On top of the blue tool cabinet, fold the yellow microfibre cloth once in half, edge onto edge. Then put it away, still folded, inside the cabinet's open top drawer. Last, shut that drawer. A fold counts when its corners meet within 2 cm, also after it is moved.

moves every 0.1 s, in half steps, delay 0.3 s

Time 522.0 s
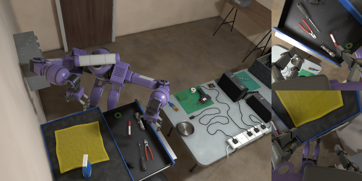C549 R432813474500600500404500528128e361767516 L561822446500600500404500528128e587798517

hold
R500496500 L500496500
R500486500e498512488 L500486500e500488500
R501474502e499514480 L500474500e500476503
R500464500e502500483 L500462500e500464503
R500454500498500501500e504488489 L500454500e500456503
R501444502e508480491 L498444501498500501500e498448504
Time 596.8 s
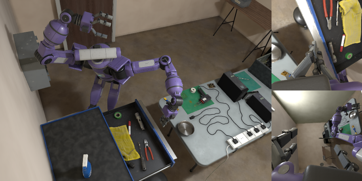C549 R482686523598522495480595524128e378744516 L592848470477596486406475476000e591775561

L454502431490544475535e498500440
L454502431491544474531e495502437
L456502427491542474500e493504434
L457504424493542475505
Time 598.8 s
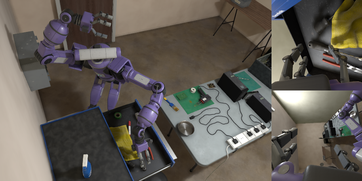C549 R482686523598522495480595524128e377743516 L555871403522588458460547578087e576785499

hold
hold
L500504500
L499508498501502502500
L499510498
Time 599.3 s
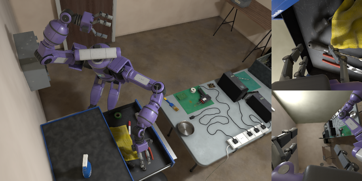C549 R482686523598522495480595524128e377744516 L556871403522588458460547578087e576785499

L500510497
L500510497
L497512497
L497512497
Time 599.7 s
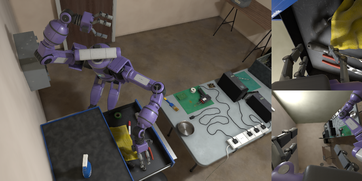C549 R482686523598522495480595524128e377743516 L555872402521589459460547579087e575786499

L499510498
L501508502
L501508502
L500508500
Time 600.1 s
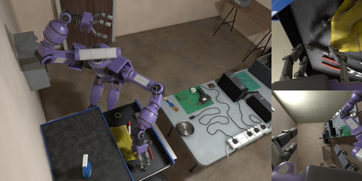C549 R482686523598522495480595524128e377743516 L555875402521589459460547579087e575787497

L500506500
L500506500
L500506500
L500508500
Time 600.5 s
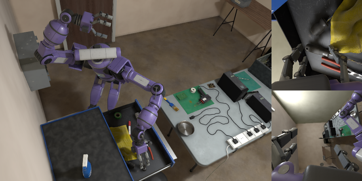C549 R482686523598522495480595524128e377743516 L555876402521588459460547579087e574787497

L500510500
L500510500
hold
hold
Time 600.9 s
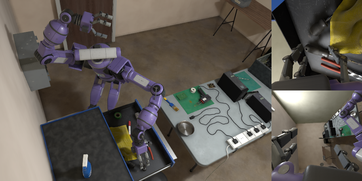C549 R482686523598522495480595524128e377743516 L555877402521589459460546579087e574787497

hold
L498504501
L498504504
L495502507
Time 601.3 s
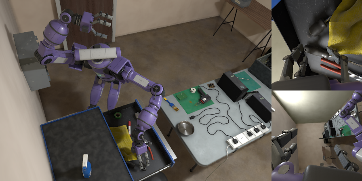C549 R482686523598522495480595524128e377744516 L555878402521589459460546579086e574788497

L495502509
L496500511
L496500511
L493500511
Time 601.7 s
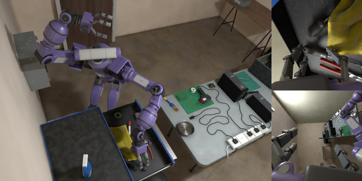C549 R482686523598522495480595524128e377744516 L555879403521589459460546579085e575788497

L495500509
L496498508
L498498507
hold
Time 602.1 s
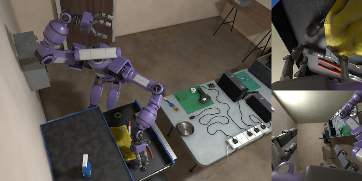C549 R482686523598522495480595524128e377743516 L553879405521588458460547579085e575787498

hold
hold
L500494500
L501486502497500500500
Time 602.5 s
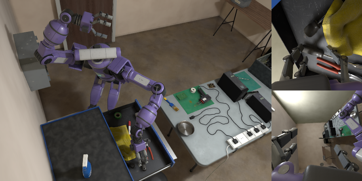C549 R482686523598522495480595524128e377743516 L553878407521588458460547579086e576787499

L504474505
L506468511
L508474522
L508484529
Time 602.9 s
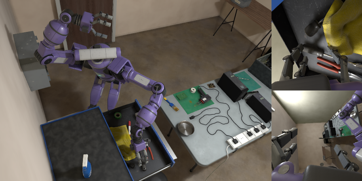C549 R482686523598522495480595524128e377744516 L553877407521588458460547579086e576786500

L508492529
L506498523
L500502513
hold
